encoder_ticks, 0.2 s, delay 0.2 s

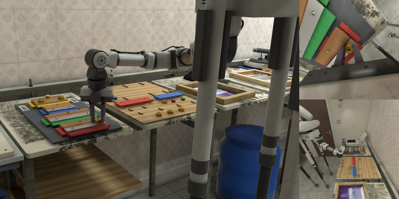R joints 27 73 -93 121 74 -97 130, 574 234 48, 0 0 -100, -60 -80 0, 25. Torso joints 667. Base. Camera -467 753 478, 78 -56 -29, -58 -82 3
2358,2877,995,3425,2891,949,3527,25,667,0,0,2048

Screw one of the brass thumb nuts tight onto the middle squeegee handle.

2360,2842,1015,3426,2868,914,3864,40,666,0,0,2048
